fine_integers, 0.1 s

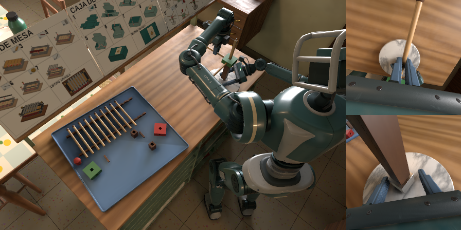R 497 118 860, 3 85 -52, 100 -4 0, 67. L 557 176 1014, 0 1 -100, 68 -74 0, 9. Base. Camera -382 544 1916, 53 -10 -84, -11 -99 4
49718,11839,85969,-16354,-15780,-9165,6651,55663,17564,101400,-29243,-11369,-96,870,0,0,0

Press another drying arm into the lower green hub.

49510,11487,83326,-16722,-16197,-8751,6651,55915,17751,101206,-29240,-11387,-22,0,0,0,0
